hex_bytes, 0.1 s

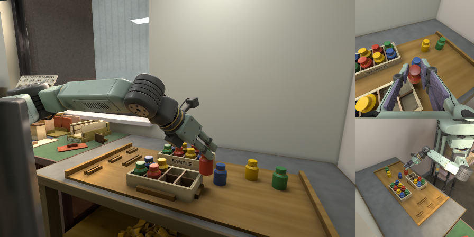R 81 173 505, 60 62 50, 65 -1 -76, 27. Base. Camera 310, 0 17 99, 100 -2 0

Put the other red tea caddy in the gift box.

7C070F79885D7F97CBFFF800800800
